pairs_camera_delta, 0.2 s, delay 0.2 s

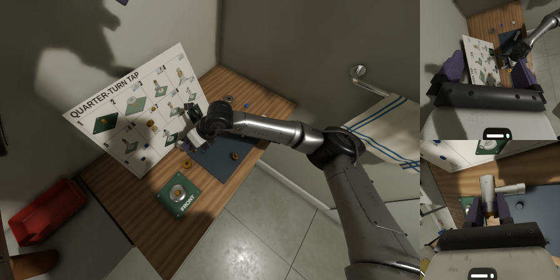R -71 19 544, -55 46 69, 56 -41 72, 28. L -132 -233 192, 50 -12 86, 49 86 -16, 94. Base. Head -4 62. Camera 576, 0 -48 -88

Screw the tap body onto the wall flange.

R: position x=-14 y=+39 z=-35 rotation rx=-25.9 ry=+15.7 rz=+12.7 grip=-28 | L: position x=+0 y=+0 z=+0 | base forward=+0 left=+0 turn_left=+0.0 | head pan=+0.2 tilt=-0.1
